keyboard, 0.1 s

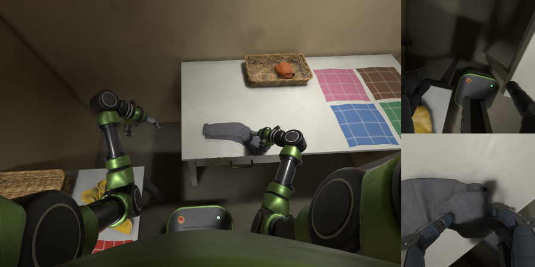R 284 833 384, -17 97 16, 69 23 -69, 42, tips 0 -30 146, 12 29 147, -12 29 147. L -263 716 396, 0 100 0, 97 0 22, 116, tips 0 67 145, 12 -66 147, -12 -66 147. Base. Head -3 62. Camera 1663, 0 88 47, 100 0 0

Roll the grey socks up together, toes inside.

R> f3 L> x1
